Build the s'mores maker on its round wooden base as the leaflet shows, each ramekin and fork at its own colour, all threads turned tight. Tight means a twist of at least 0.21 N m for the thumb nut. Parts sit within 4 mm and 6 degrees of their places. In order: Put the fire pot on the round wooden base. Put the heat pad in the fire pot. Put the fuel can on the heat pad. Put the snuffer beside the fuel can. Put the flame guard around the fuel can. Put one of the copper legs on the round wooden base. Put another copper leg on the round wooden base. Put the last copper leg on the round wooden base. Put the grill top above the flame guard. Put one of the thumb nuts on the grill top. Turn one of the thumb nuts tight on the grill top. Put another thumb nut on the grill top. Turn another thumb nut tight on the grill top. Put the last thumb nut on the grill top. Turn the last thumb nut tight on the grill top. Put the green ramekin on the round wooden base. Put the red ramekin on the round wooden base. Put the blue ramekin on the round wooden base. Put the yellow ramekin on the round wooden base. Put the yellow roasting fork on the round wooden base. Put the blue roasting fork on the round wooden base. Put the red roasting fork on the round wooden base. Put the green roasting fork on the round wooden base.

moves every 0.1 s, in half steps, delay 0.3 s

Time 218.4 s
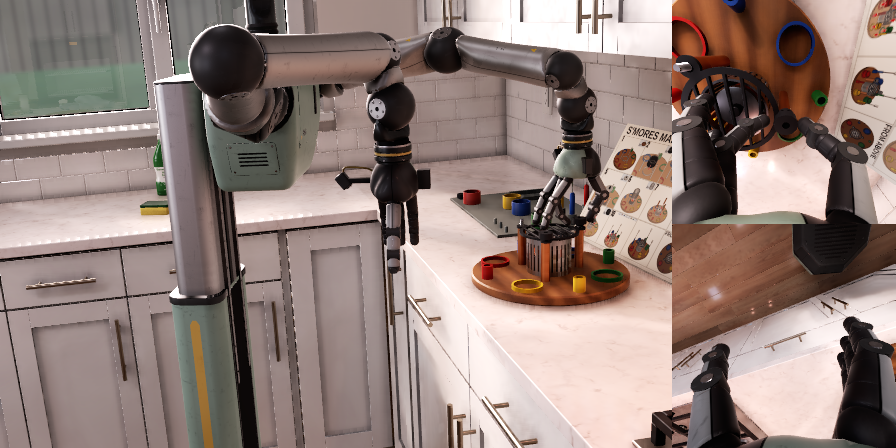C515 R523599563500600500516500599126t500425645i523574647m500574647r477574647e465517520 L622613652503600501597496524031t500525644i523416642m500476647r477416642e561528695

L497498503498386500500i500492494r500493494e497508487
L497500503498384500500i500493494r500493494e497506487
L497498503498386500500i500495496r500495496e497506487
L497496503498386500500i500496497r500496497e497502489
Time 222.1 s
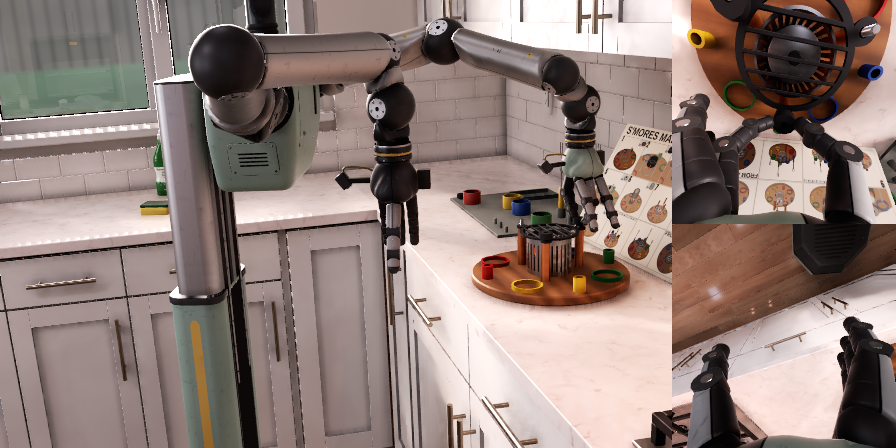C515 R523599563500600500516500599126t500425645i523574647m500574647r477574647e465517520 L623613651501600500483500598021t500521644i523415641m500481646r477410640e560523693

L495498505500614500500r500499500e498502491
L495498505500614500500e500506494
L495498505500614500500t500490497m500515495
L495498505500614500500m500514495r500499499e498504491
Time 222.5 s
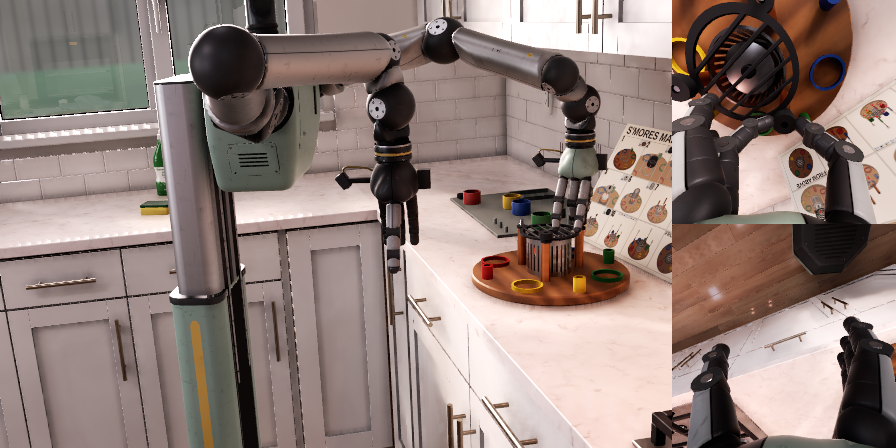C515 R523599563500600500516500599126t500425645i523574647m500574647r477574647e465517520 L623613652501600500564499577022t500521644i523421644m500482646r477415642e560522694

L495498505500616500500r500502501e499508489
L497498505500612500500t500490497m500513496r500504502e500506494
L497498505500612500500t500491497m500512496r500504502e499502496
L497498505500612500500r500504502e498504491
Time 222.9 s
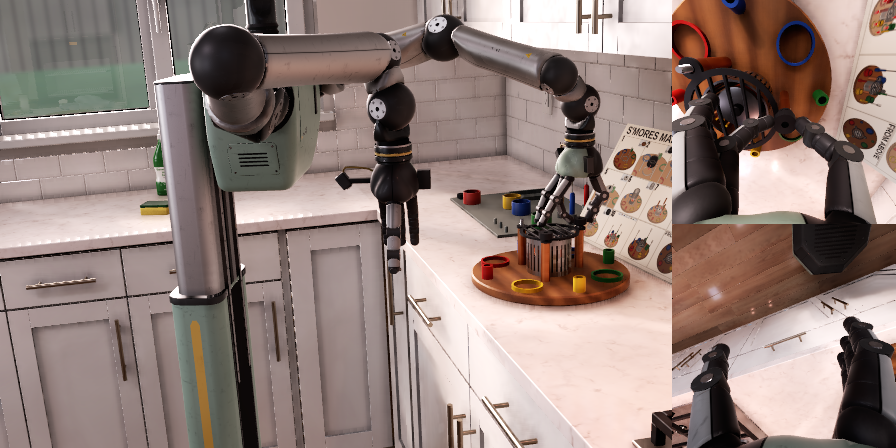C515 R523599563500600500516500599126t500425645i523574647m500574647r477574647e465517520 L623613652501600500600499500022t500522645i523422645m500482646r477412640e560521694

L497498505500612500500m500511496r500504502e500508494
L497498503500612500500t500492497m500510496r500504502e500510494
L497498503500614500500m500509497e498506491
L495498503500614500500r500503501e499508489
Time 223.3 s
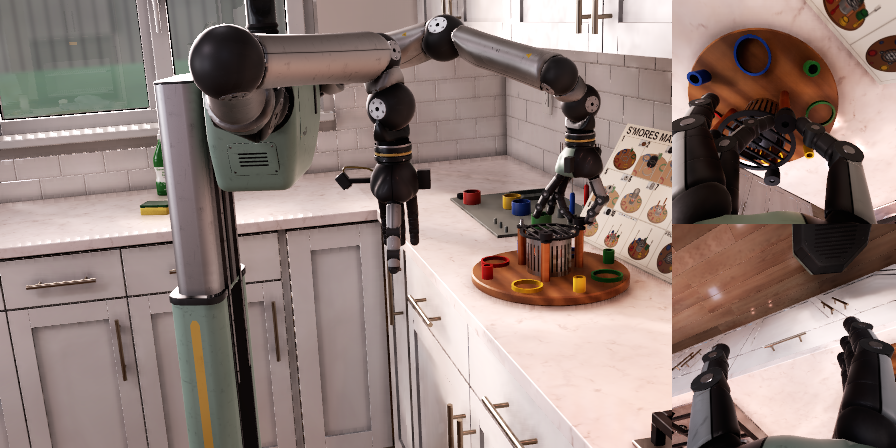C515 R523599563500600500516500599126t500425645i523574647m500574647r477574647e465517520 L623613652501600500565500424022t500522645i523422645m500482646r477416643e560521694

L495498503500612500500
L497498503500614500500t500491497m500511496r500502501
L497498505500606500500
L495498505500564500500t500490497m500513496e498498493
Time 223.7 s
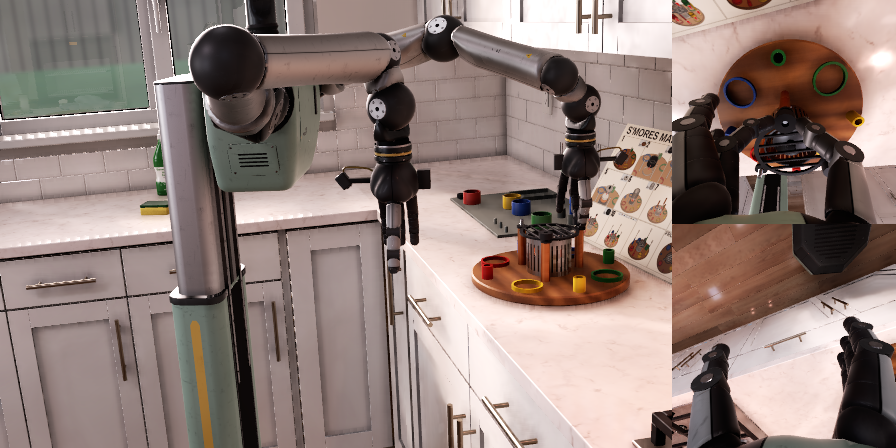C515 R523599563500600500516500599126t500425645i523574647m500574647r477574647e465517520 L623613652501600500485501401022t500522645i523422645m500482646r477420644e560521694

L495498505500520500500
Lt500491497m500513495
L497498505500500500500m500512495
hold
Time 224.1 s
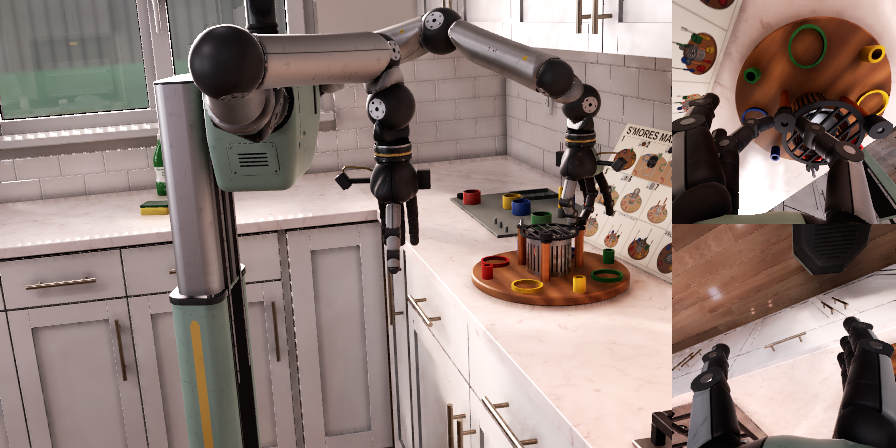C515 R523599563500600500516500599126t500425645i523574647m500574647r477574647e465517520 L623613652501600501424501435022t500522644i523422645m500482646r477422645e558518693

Lt500494498m500509497
L497498505500492500500t500498499m500503499
L497498505500480500500t500501500m500500501
L497498505498442500500m500499500
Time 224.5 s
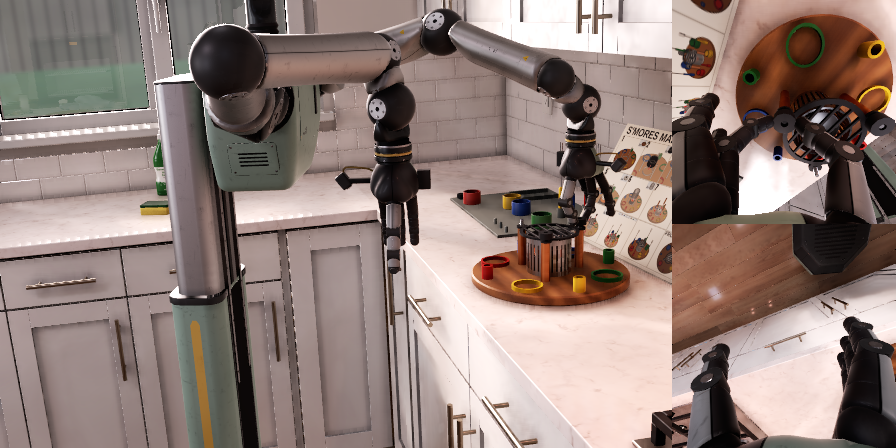C515 R523599563500600500516500599126t500425645i523574647m500574647r477574647e465517520 L623613652501600501423501437022t500521644i523422645m500482646r477422645e558518693

L497498503498404500500t500501500m500499500e509538498
L497498503500390500500t500501500m500499500
L495500503500386500500t500502500m500497500
L497500503500386498500t500502500m500498500
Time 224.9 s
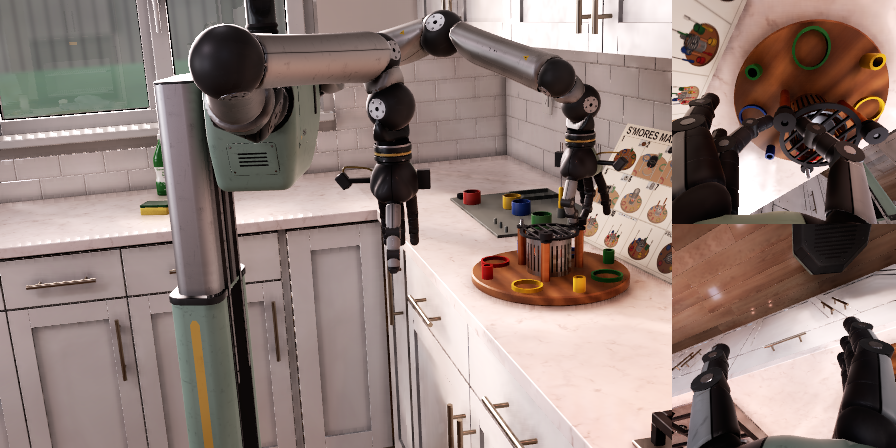C515 R523599563500600500516500599126t500425645i523574647m500574647r477574647e465517520 L623613652501600500438501421024t500523645i523422645m500481647r477422645e559519694

L497498503500386500500
L493498502500386500500t500501500i500489494m500498500r500488493
L493498502500388498500i500486492r500486492e500516492
L493500504500388500500i500483490r500486492e499504496
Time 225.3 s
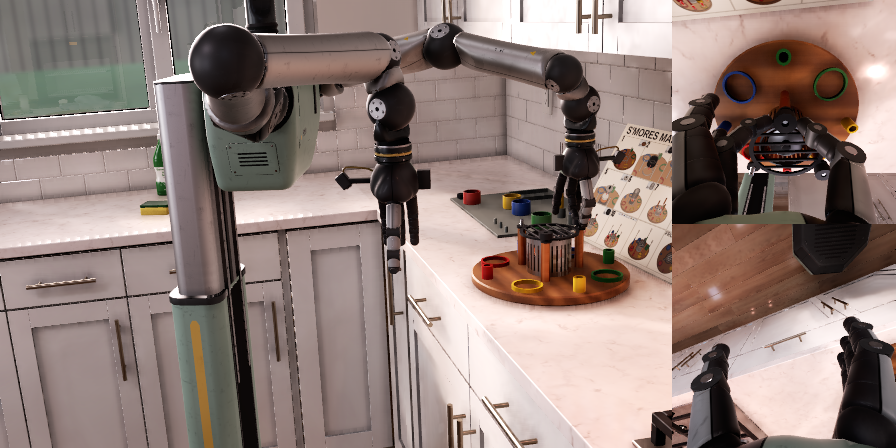C515 R523599563500600500516500599126t500425645i523574647m500574647r477574647e465517520 L623613652501600500519500402028t500525645i523422645m500478646r477422645e560526694

L495498503498392500500i500486491m500499500r500487491e498504493
L496498501500392498500i500490492r500489491e498502491
L495498503500390500500i500494495r500492493e497502489
L495498503498388500500r500495496e496504491
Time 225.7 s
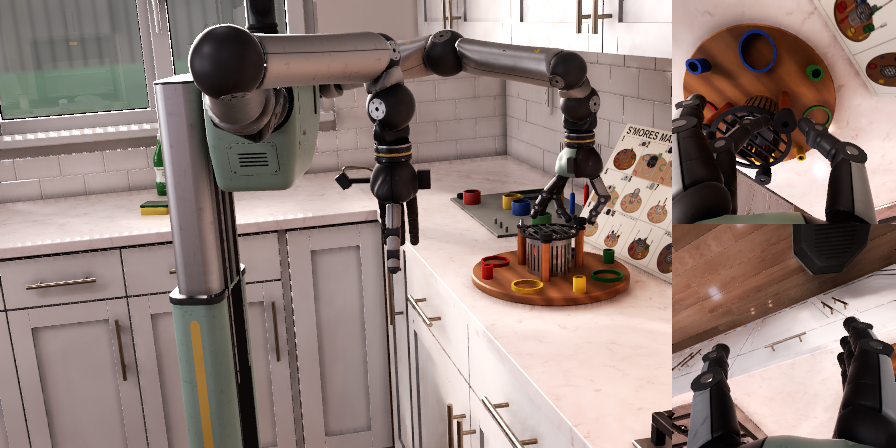C515 R523599563500600500516500599126t500425645i523574647m500574647r477574647e465517520 L623613652501600500587500451031t500525645i523409638m500477646r477410638e561529693

L497498503498388500500r500497498e496504491
L497500503500388500500e497506487
L497498503500390500500e497506487
L495498503500388500500e499508489
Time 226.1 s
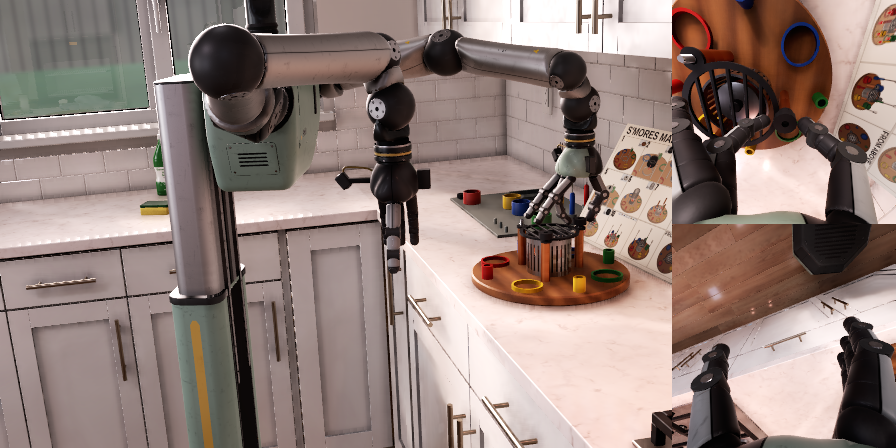C515 R523599563500600500516500599126t500425645i523574647m500574647r477574647e465517520 L623613651501600500595499531031t500525645i523398630m500476646r477399630e561529693

L495498505500390498500e498504493
L497500505500388498500e500506494
L497498505498388500500e496506491
L497498503498390500500e498504491
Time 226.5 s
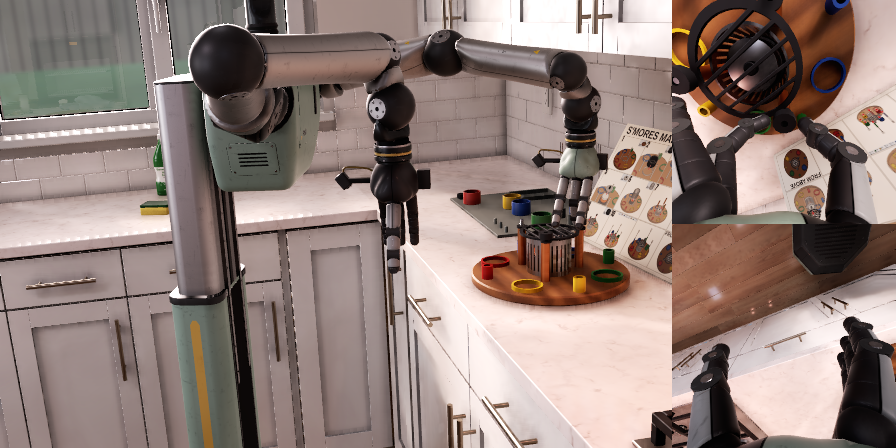C515 R523599563500600500516500599126t500425645i523574647m500574647r477574647e465517520 L623613651501600501539499592031t500525645i523398629m500476646r477397629e560529692

L497498503498390500500e498504493
L495498503500390500500e499506489
L495500505500388500500e498506491
L497498505500390498500e500506494
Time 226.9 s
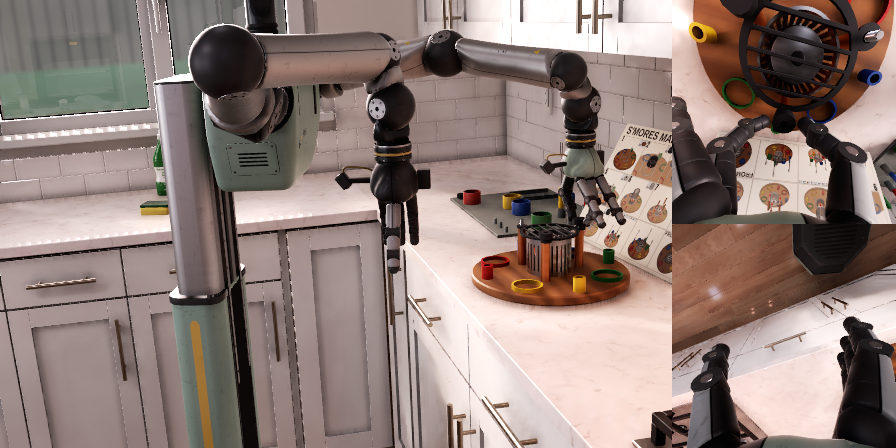C515 R523599563500600500516500599126t500425645i523574647m500574647r477574647e465517520 L623613652501600501457500590031t500525645i523398629m500476646r477397629e560529691

L497498505499388498500e499512496
L497498505498396500500e498512491
L495500505500432500500
L495500503500476500500
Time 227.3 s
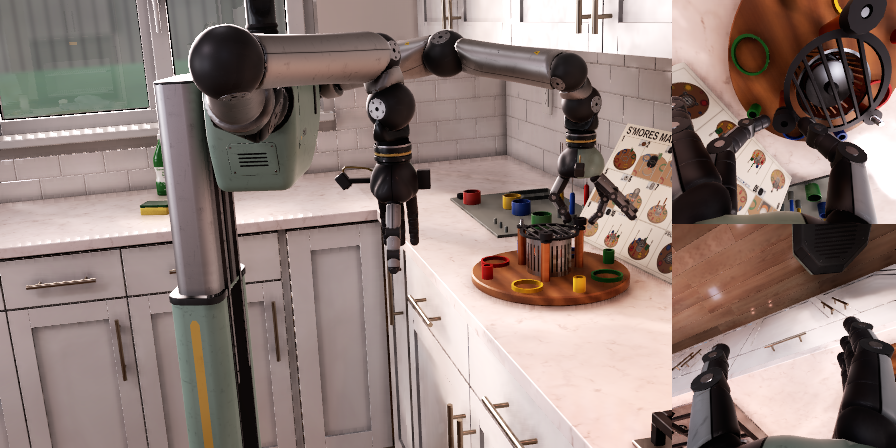C515 R523599563500600500516500599126t500425645i523574647m500574647r477574647e465517520 L623613652501600501404501527031t500525645i523398629m500476646r477397629e560529691

hold
hold
L495498505500504500500t500499500m500501500
L495498505500506500500t500495500m500505500
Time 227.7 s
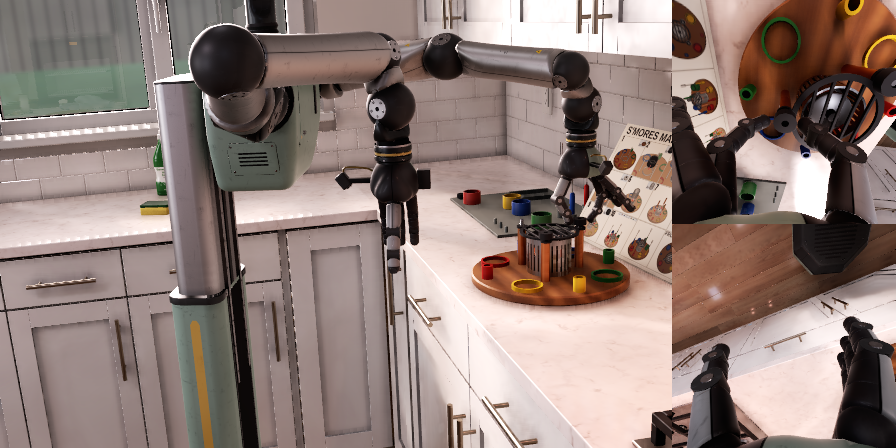C515 R523599563500600500516500599126t500425645i523574647m500574647r477574647e465517520 L623613652501600501403501476031t500525645i523398629m500476646r477397629e560531690

L495498503500512500500
L495498503500524500500t500499500m500501500
L495498503500560500500t500495498i500502502m500508497r500501501
L495498505500596500500t500490496i500506505m500515494r500505504
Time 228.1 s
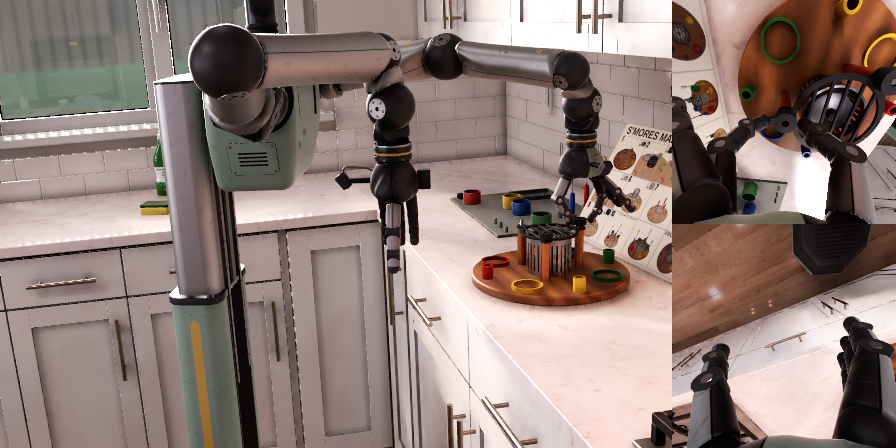C515 R523599563500600500516500599126t500425645i523574647m500574647r477574647e465517520 L623613652500600501402501478029t500524645i523398629m500477646r477397629e560531690

L495498505500612500500t500487496m500518493r500508506
L495498505500616500500t500488496i500506505m500518493
L495498505500618500500t500487496i500506505m500519493r500506505
L495498505500614500500i500507505r500507504
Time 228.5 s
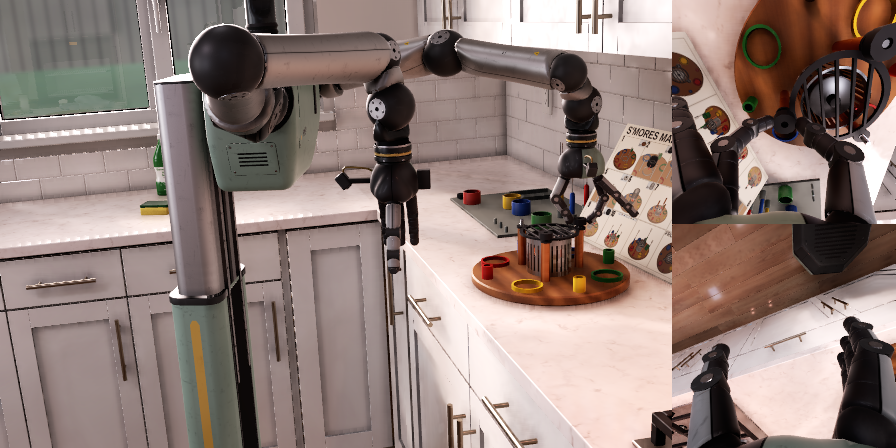C515 R523599563500600500516500599126t500425645i523574647m500574647r477574647e465517520 L623613651501600501402500522022t500522644i523399631m500482645r477399631e560528691

L495498505500614502500t500488496i500507505m500518493r500507504e497490497
L495498503500616502500t500489497m500517494r500507504e498500493
L495498503500614500500t500491497i500505503m500516494r500507504e498504491
L495498503500616500500t500491497i500503502m500515495r500507504e499504496
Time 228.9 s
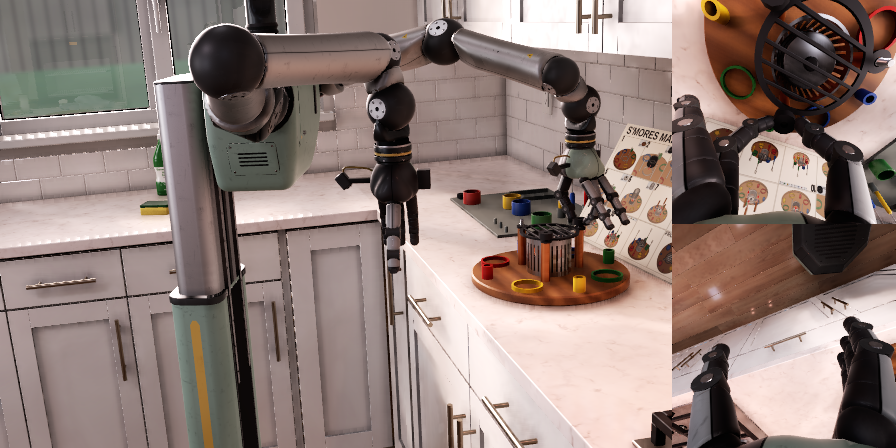C515 R523599563500600500516500599126t500425645i523574647m500574647r477574647e465517520 L623613651501600501455500589021t500520644i523407637m500482646r477407637e560522693

L495498505500616500500t500492497m500514495r500507504e500506494
L495498505500618500500i500502501m500513496r500506503e500504494
L495498505500616500500i500501500m500512496e500504494
L495498505500614500500t500492497e498502491
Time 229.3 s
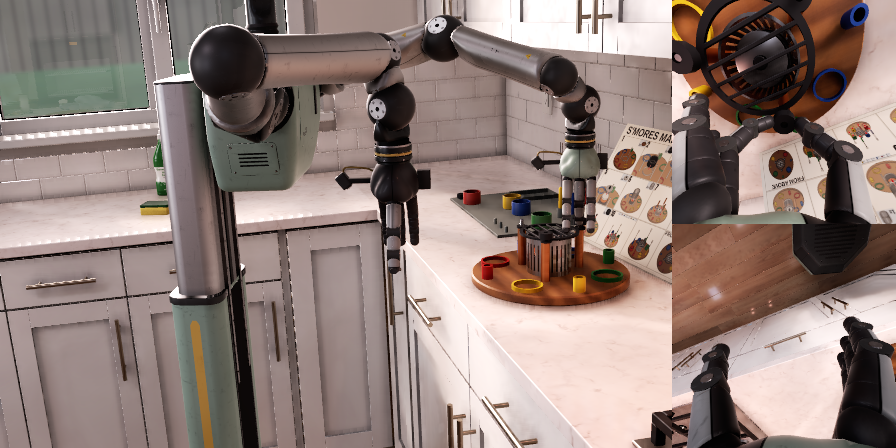C515 R523599563500600500516500599126t500425645i523574647m500574647r477574647e465517520 L623613652501600500540499592021t500520644i523413641m500482646r477416642e559521694

L495498505500616500500i500502501e498502491
L495498505500616500500i500504502e498502491
L495498505500616500500m500511496e500506494
L495498505500616500500i500503502e500506494
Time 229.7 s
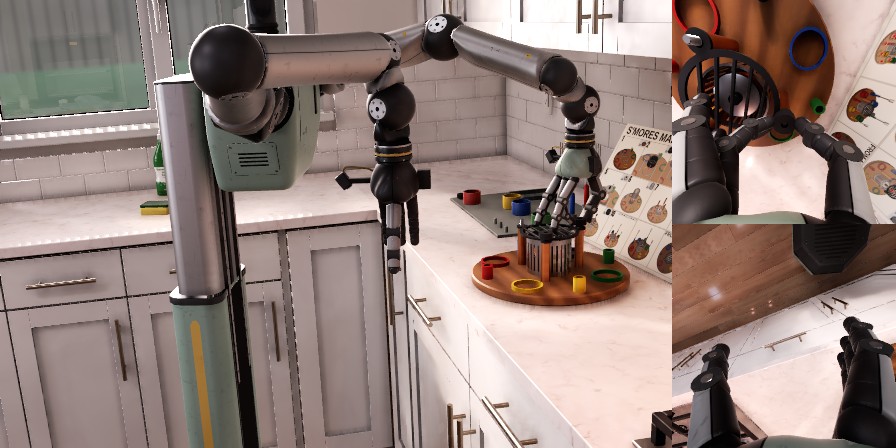C515 R523599563500600500516500599126t500425645i523574647m500574647r477574647e465517520 L623613652501600500596499527021t500521644i523415642m500482646r477422645e559520694

L497498505500612500500i500503501e498504491
L497498505500614500500e498504491
L497498505500610500500e500506494
L497498505500616500500i500502501e500508492
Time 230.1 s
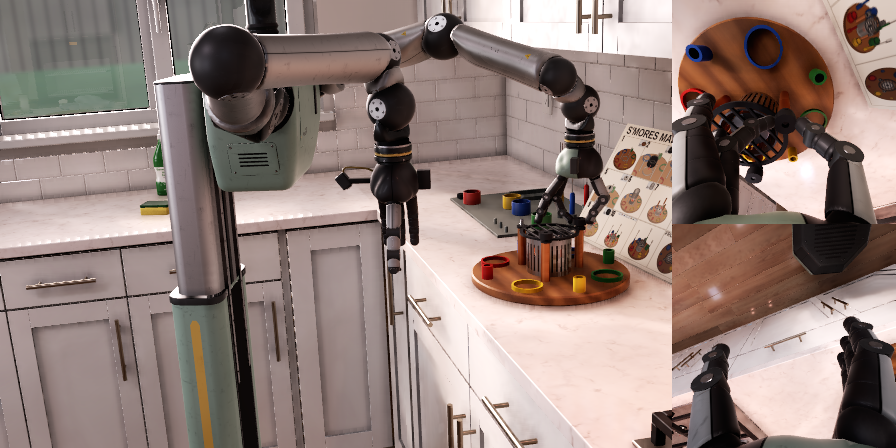C515 R523599563500600500516500599126t500425645i523574647m500574647r477574647e465517520 L623613652501600500583499444021t500522645i523418644m500483646r477422645e559520694

L497498503500614500500e499508489
L495498503500616500500e499508489
L495498503500616500500
L497498503500610500500t500490497m500512496
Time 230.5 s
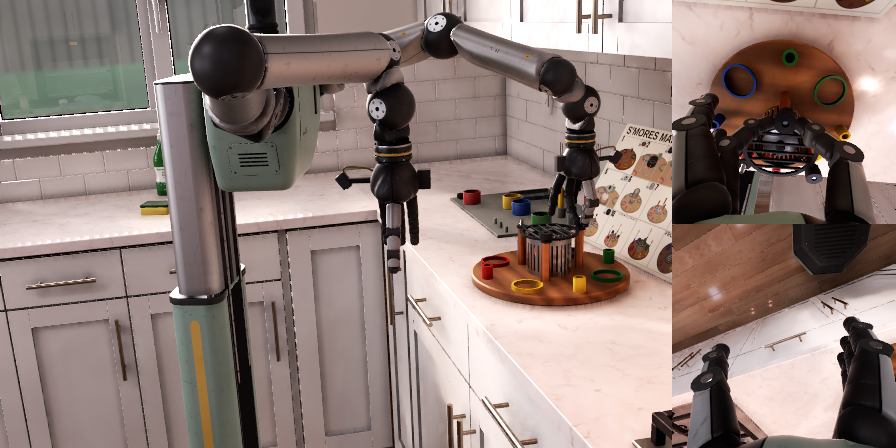C515 R523599563500600500516500599126t500425645i523574647m500574647r477574647e465517520 L623613652501600500511500401021t500522645i523421645m500483646r477422645e559520694

L495498505500570500500
L495498505500526500500
hold
hold
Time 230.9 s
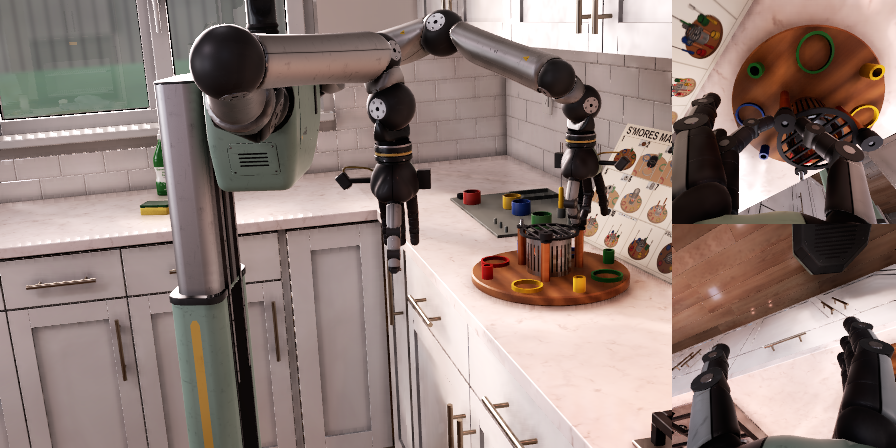C515 R523599563500600500516500599126t500425645i523574647m500574647r477574647e465517520 L623614652501600500431501428021t500521644i523422645m500482646r477422645e558518693

L497498505500494500500t500495499m500507498
L495498505500480500500t500499500m500501500
L495498505500442498500t500501500m500499500e507528498
L497498505500404498500
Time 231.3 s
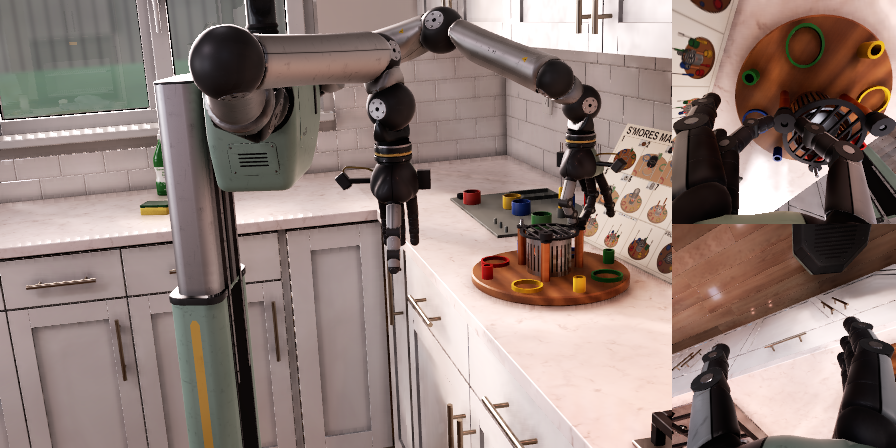C515 R523599563500600500516500599126t500425645i523574647m500574647r477574647e465517520 L623614652501600500423501436021t500521644i523423645m500482646r477422645e558517693

L497498503498386500500t500501500m500499500e508546492
L497500503498386500500t500501500
L497500503500386500500t500502500m500498500
L495498503500390500500t500502499
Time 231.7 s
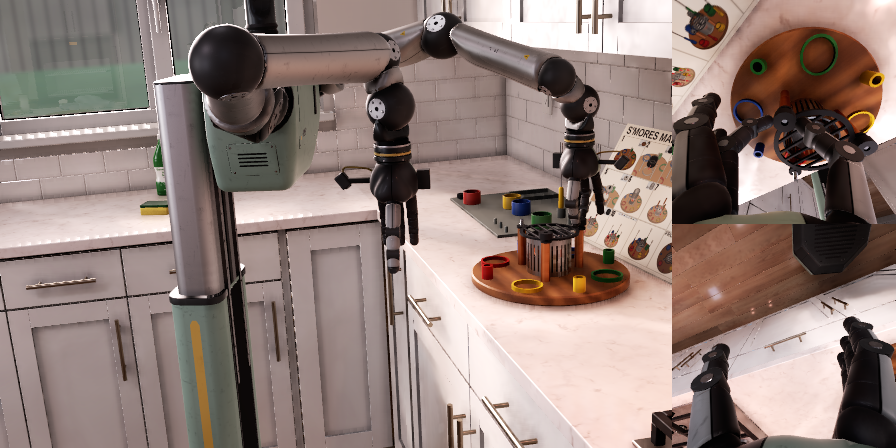C515 R523599564500600500516500599126t500425645i523574647m500574647r477574647e465517520 L623613652501600501455501411025t500523645i523423646m500480646r477422645e559521694

L493498502500392500500
L495498503500392500500i500491495m500498500r500491495e498516485
L493500502500392500500i500486492r500486492e498504491
L495498503500392498500t500500501i500486492m500498500r500483490e498506491
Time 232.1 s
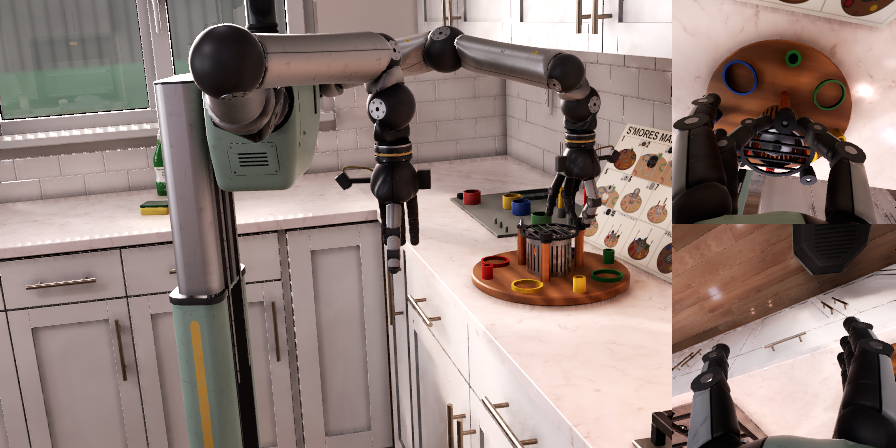C515 R523599563500600500516500599126t500425645i523574647m500574647r477574647e465517520 L623613652501600500539500408028t500525645i523423646m500479646r477422645e561528693

L497498503500392500500i500487491r500485490e499506489
L495500503498390500500i500489492r500490493e496506491
L495498503500390498500i500491493r500493494e498500493
L495498503500386500500i500494495e498500491
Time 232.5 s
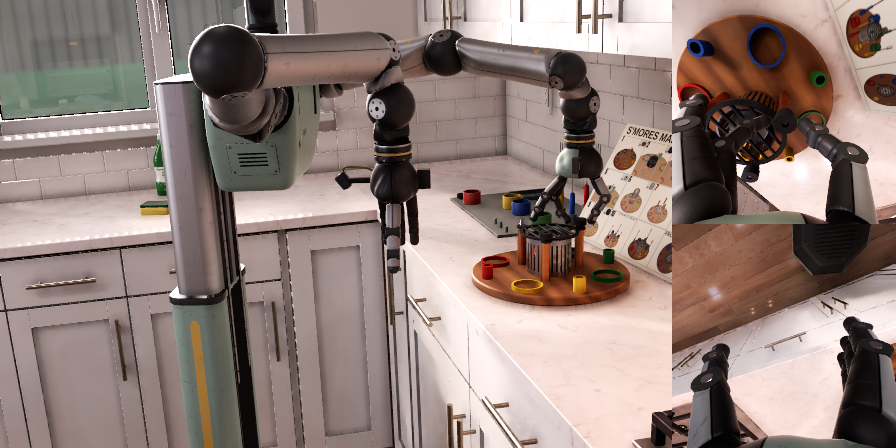C515 R523598563500600500516500599126t500425645i523574647m500574647r477574647e465517520 L623613652501600501595499467031t500526644i523411639m500477646r477410638e561529693

L498498501498386500500i500496497e497506489
L497500503498386500500r500498499e497510489
L495498503500386500500e500506492
L497498503500386500500e497500489
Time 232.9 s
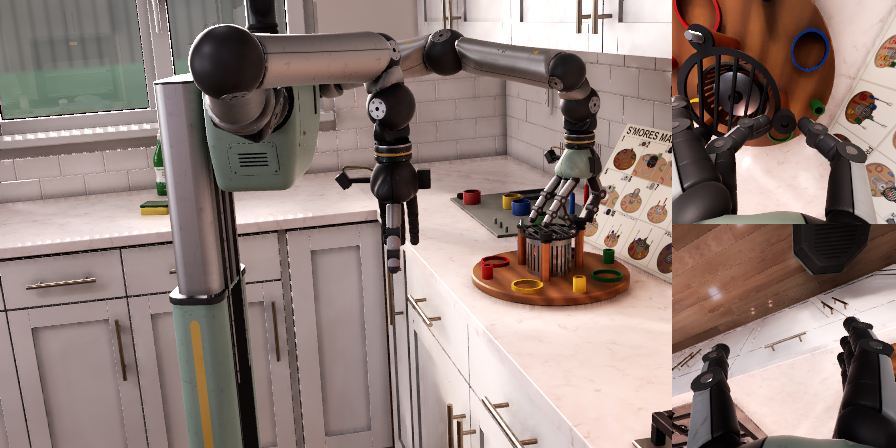C515 R523599563500600500516500599126t500425645i523574647m500574647r477574647e465517520 L623613652501600501587499550032t500525645i523400631m500476646r477399630e560528692

L497498503500386500500e499504489
L497498503500384498500e500508492
L495500505500384500500e498506491
L497500505498384500500e498508493
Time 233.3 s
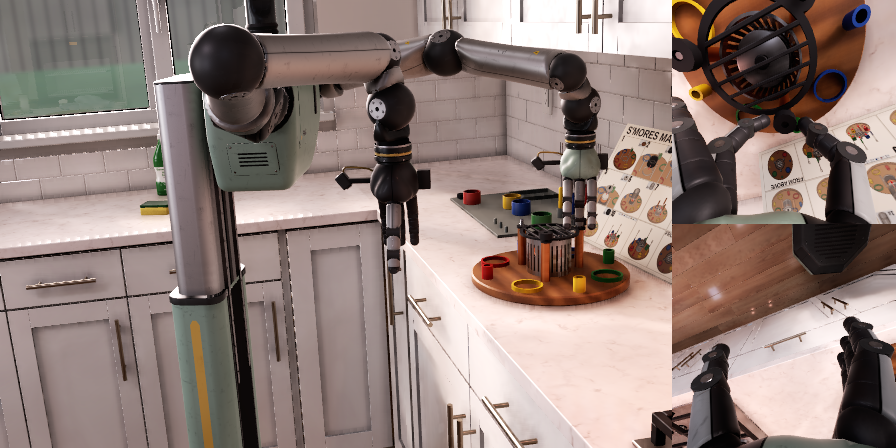C515 R523599563500600500516500599126t500425645i523574647m500574647r477574647e465517520 L623614651501600501518499598032t500525645i523397629m500476646r477397629e560529692

L497496503499386498500e498508493
L497498505500386500500e500506492
L497498505500386500500e500504492
L495498503499388498500
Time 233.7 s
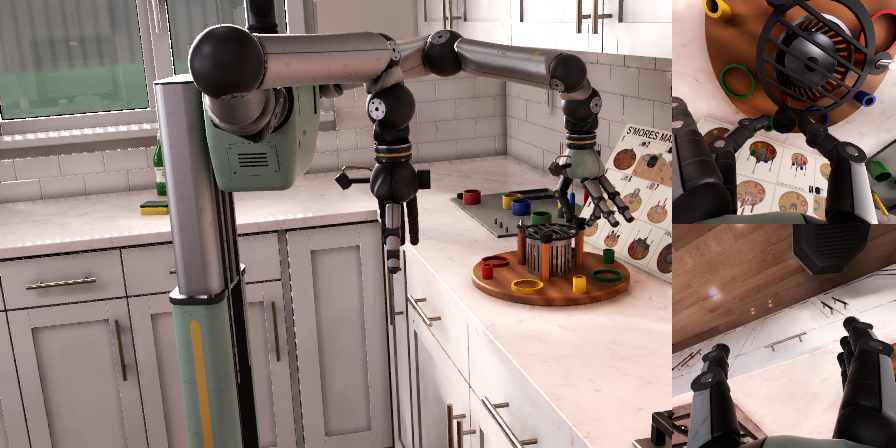C515 R523599563500600500516500599126t500425645i523574647m500574647r477574647e465517520 L623614651501600501435500576032t500525645i523397629m500476646r477397629e560529691

L495498503498414500500e498514491
L497500505500458500500
L495500505
hold
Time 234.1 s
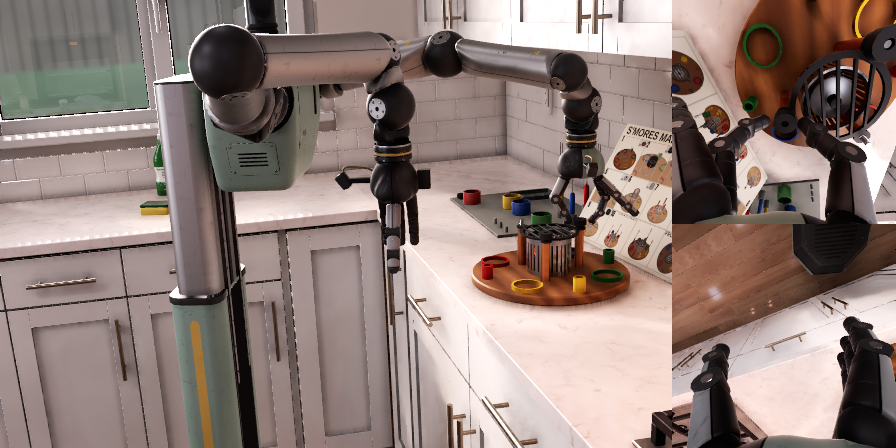C515 R523599563500600500516500599126t500425645i523574647m500574647r477574647e465517520 L623613651501600501400501500032t500525645i523397629m500476646r477397629e560530691

hold
L495498505500504500500t500496500m500503500
L495498503500506500500t500495500m500505500
L495498503500512500500
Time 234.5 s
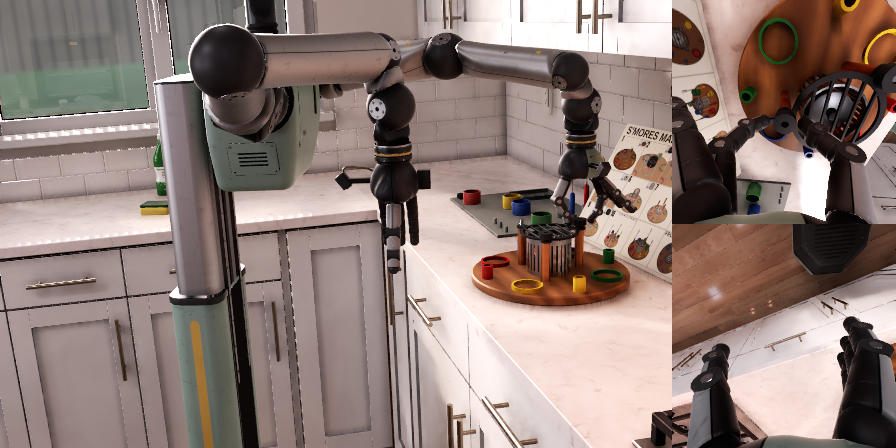C515 R523599563500600500516500599126t500425645i523574647m500574647r477574647e465517520 L623614652501600501402501481032t500525645i523397629m500476646r477397629e560530691

L495498503500524500500t500497499m500504499r500501501
L497498503500560500500t500492497i500503502m500510496r500503503
L497498503500596500500i500507506m500510496r500506505
L495498505500612500500t500492497r500507506
